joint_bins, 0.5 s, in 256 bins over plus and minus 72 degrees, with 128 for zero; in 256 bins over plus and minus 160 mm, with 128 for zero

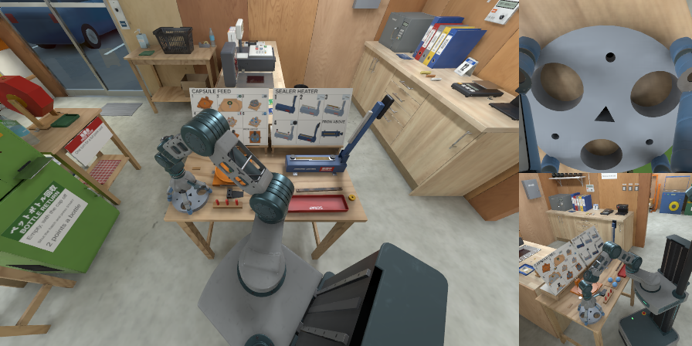R joints 63 -76 40 96 0 44 -39, 544 -50 24, 0 0 -100, 61 79 0, 160, tips 0 -96 156, 95 0 156, 0 95 156, -96 0 156. Torso joints 578. Base. Head -52 50. Camera -12 103 746, 40 -50 -77, -78 -62 0

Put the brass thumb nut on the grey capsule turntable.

132 131 117 131 129 137 132 250 128 128 128 128 128 128 128 128 128 128 128 128 128 128 128 128 128 128
